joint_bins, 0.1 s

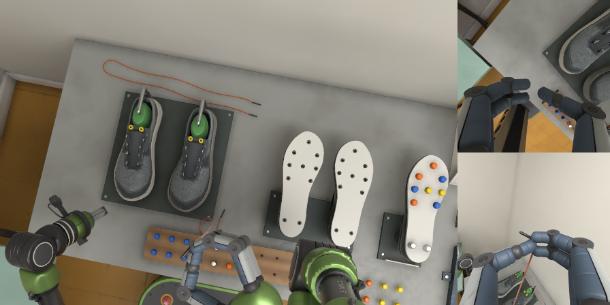R joints 2 62 136 96 -105 95, 453 -17 789, 64 77 -7, 74 -58 35, 0, tips 0 -4 128, 12 5 131, -12 4 130. L joints 22 -9 131 34 -98 120, 416 298 182, 8 9 -99, 67 -74 -2, 10, tips 0 14 129, 12 -13 131, -12 -13 131. Torso joints 674. Base. Camera 489 -66 1452, 13 4 -99, 19 -98 -1

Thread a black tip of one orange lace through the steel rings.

128 128 128 128 128 128 0 128 128 128 128 128 128 128 128 128 128 128 128 128 128 128 22 128 128 128 128 128 128 128 128 128 128 128 128 128
